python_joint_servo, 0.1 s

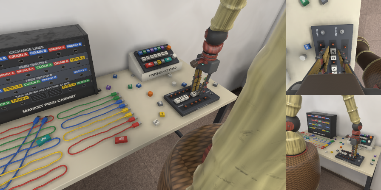R joints 24 17 41 96 1 25 52, 487 -200 55, 0 1 -100, -97 -23 0, 31. Torso joints 303. Base. Camera -57 274 570, 72 -24 -65, -29 -96 3
arm.servo_j([0.419, 0.299, 0.718, 1.678, 0.017, 0.443, 0.901])
arm.gripper.move(0.031)
torso.move(0.303)
base.move(0.000, 0.000, 0.000)

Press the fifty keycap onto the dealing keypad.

arm.servo_j([0.400, 0.253, 0.712, 1.713, 0.017, 0.460, 0.911])
arm.gripper.move(0.036)
